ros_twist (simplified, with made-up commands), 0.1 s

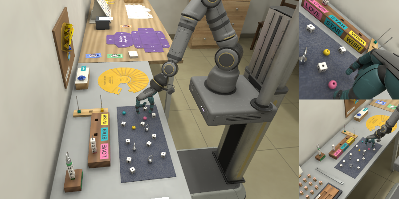R 431 82 38, 0 18 -98, 100 1 1, 23, tips 12 15 105, 13 64 106, 5 37 62. Camera 546 812 665, -15 -78 -60, -99 15 5

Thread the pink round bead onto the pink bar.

twist: {linear: {x: 0.000, y: 0.000, z: 0.000}, angular: {x: 0.00, y: 0.00, z: 0.00}}
gripper: {position: 0.023}
thumb: {thumb_x: 0.000, thumb_y: 0.000, thumb_z: 0.000}
index: {index_x: 0.000, index_y: 0.000, index_z: 0.000}
middle: {middle_x: 0.000, middle_y: 0.000, middle_z: 0.000}
